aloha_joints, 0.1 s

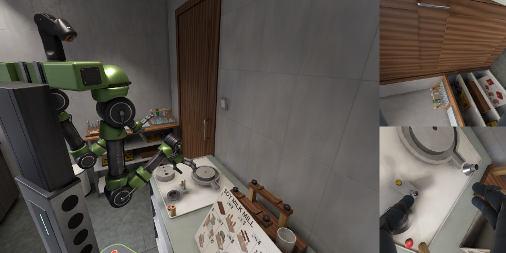R joints 23 -13 135 20 -112 60, 408 -357 181, 40 -43 -81, 6 -87 49, 87, tips 0 -53 146, 12 51 147, -12 52 147. L joints -18 6 126 -2 -101 -2, 599 58 311, 90 -28 -33, -30 14 -94, 126, tips 0 103 127, 12 -102 129, -12 -102 129. Torso joints 679. Base. Camera -381 -786 805, 83 43 -36, 46 -89 -1
[-0.311, 0.097, 2.206, -0.029, -1.762, -0.031, 1.00, 0.000, 0.103, 0.127, 0.012, -0.102, 0.129, -0.012, -0.102, 0.129, 0.399, -0.225, 2.361, 0.347, -1.950, 1.048, 0.69, 0.000, -0.053, 0.146, 0.012, 0.051, 0.147, -0.012, 0.052, 0.147, 0.679, 0.000, 0.000, 0.000]

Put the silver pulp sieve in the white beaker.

[-0.311, 0.097, 2.205, -0.029, -1.762, -0.031, 1.00, 0.000, 0.103, 0.127, 0.012, -0.102, 0.129, -0.012, -0.102, 0.129, 0.363, -0.280, 2.366, 0.226, -1.915, 0.709, 0.69, 0.000, -0.053, 0.146, 0.012, 0.052, 0.147, -0.012, 0.052, 0.147, 0.679, 0.000, 0.000, 0.000]
